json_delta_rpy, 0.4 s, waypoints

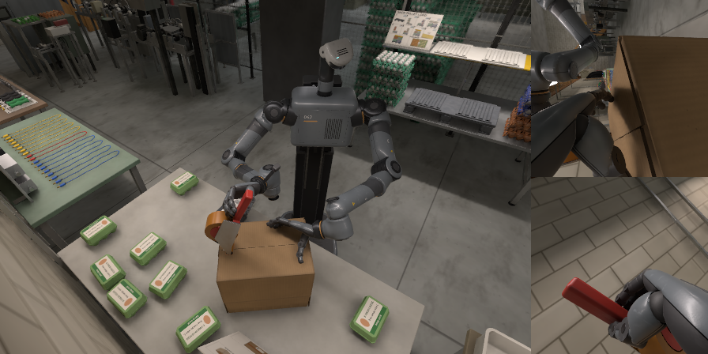R 659 -289 500, 99 8 -7, 9 -94 32, 16, tips 15 29 124, 25 61 124, 6 63 124, -14 65 121. L 637 -150 294, 45 -65 -62, 78 62 -8, 96, tips 17 37 106, 32 -130 106, 6 -131 108, -21 -131 104. Base. Camera 1197 -136 1154, -73 -9 -68, -9 100 -4

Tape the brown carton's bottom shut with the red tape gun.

{"right": {"position": {"x": 2.9, "y": 13.3, "z": -4.5}, "rotation": {"roll": 0.4, "pitch": 0.4, "yaw": 0.1}, "grip": 0.01, "thumb": {"thumb_x": 4.5, "thumb_y": 26.5, "thumb_z": -10.0}, "index": {"index_x": -1.0, "index_y": -11.8, "index_z": -5.0}, "middle": {"middle_x": 0.0, "middle_y": -9.3, "middle_z": -4.1}, "ring": {"ring_x": 0.2, "ring_y": -6.0, "ring_z": -1.6}}, "left": {"position": {"x": 4.2, "y": 2.7, "z": -16.4}, "rotation": {"roll": 0.5, "pitch": 0.2, "yaw": 0.6}, "thumb": {"thumb_x": 11.9, "thumb_y": -1.0, "thumb_z": 1.0}, "index": {"index_x": -1.0, "index_y": 9.2, "index_z": 5.8}, "middle": {"middle_x": 0.0, "middle_y": 0.3, "middle_z": 0.1}, "ring": {"ring_x": 0.2, "ring_y": -0.1, "ring_z": -0.1}}}
